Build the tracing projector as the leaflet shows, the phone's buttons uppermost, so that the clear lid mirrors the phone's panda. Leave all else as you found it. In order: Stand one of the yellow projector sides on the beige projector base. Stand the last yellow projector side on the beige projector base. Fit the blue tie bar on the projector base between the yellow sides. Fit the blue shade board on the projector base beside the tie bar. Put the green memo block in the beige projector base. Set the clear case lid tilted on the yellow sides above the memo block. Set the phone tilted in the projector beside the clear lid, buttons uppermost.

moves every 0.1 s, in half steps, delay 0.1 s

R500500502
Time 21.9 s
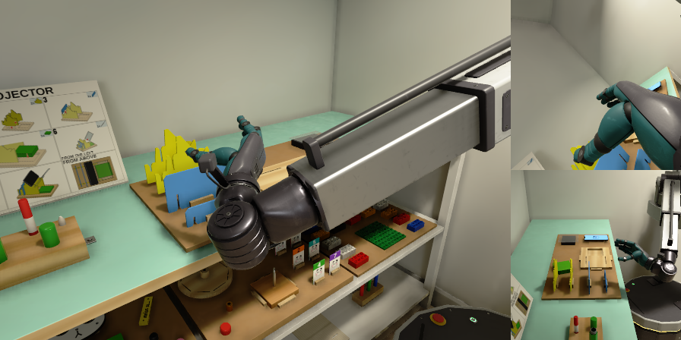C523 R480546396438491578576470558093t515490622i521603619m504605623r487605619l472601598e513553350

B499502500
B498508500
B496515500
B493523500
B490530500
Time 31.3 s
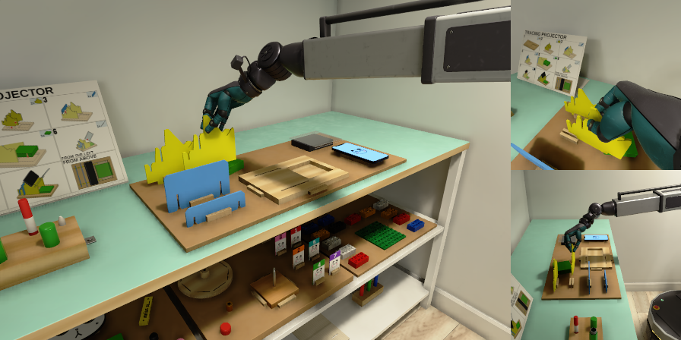C523 R469557453453582467438496578000t515539621i520555621m504553622r488551620l472551607e527515431

R606500534502496500500
R609502509500496500500
R606502477500498500500
R599504450
R593504431
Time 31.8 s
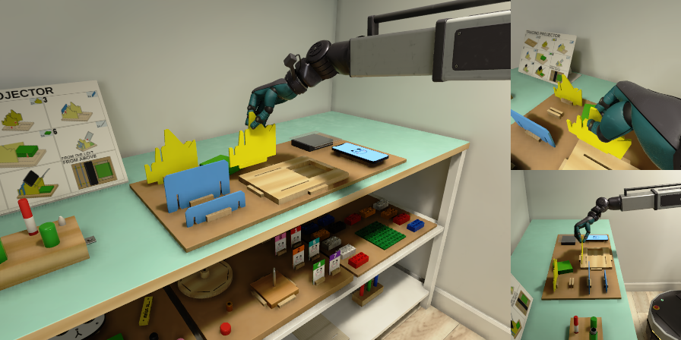C523 R497556456453582467435494576000t515539621i520555621m504553622r488551620l472551607e553516435

R589506427
R579508431
R568510439
R547516453
R525520469
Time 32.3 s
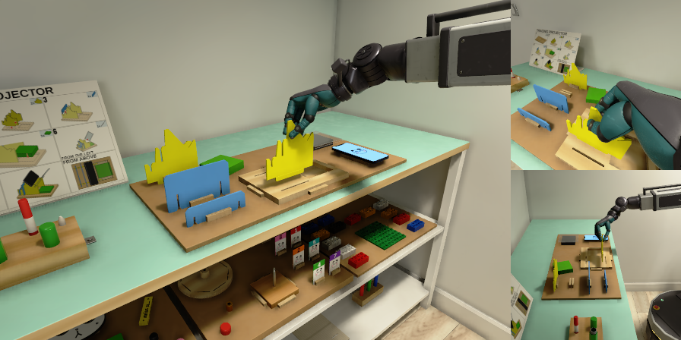C523 R518558438453582467436494576000t515539621i520555621m504553622r488551620l472551607e574517417

R510516486
R503506495
hold
hold
R498500502500498500500
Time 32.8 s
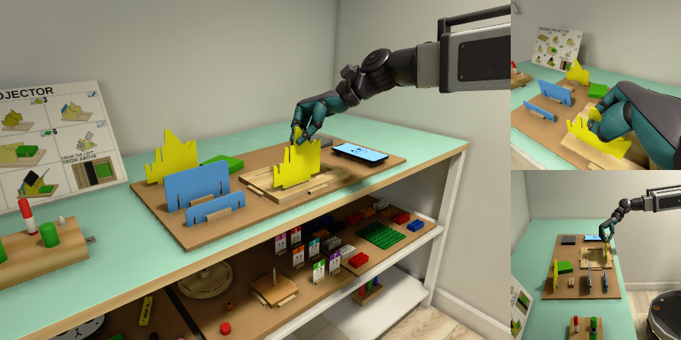C523 R521560435453582466435494576000t515539621i520555621m504553622r488551620l472551607e577518413

R496502501500496500500
R494506501t500511496i500494498m501497498r500499500
R494506501
R496506503
R498508502
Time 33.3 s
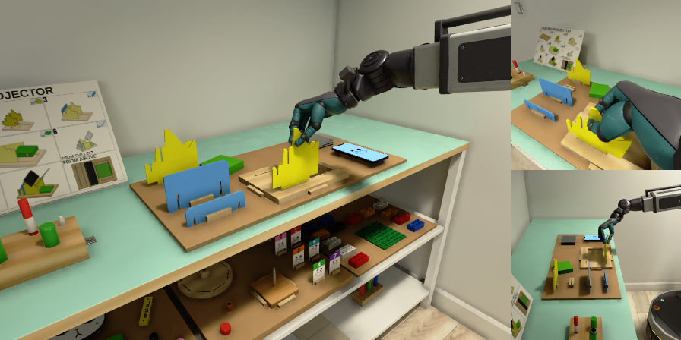C523 R520561435454582466434494575000t515539621i521555621m504553622r488552620l472551607e577519414

R500510500
R500510500
R500512500
R498512502
R498510502
